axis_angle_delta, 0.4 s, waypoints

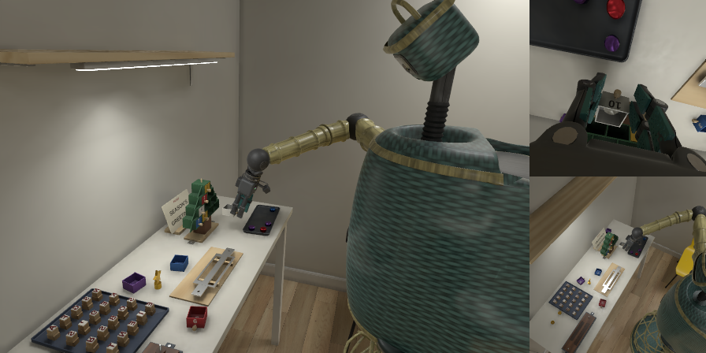R 675 -327 105, 31 1 -95, -6 100 -1, 47. Base. Camera 106 846 722, 35 -87 -34, -92 -38 3

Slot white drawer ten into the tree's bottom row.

position: 1.7 2.2 -0.2; rotation: 0.02 0.01 1.00 2.0; gripper: 4.3
base: 0.0 0.0 0.0
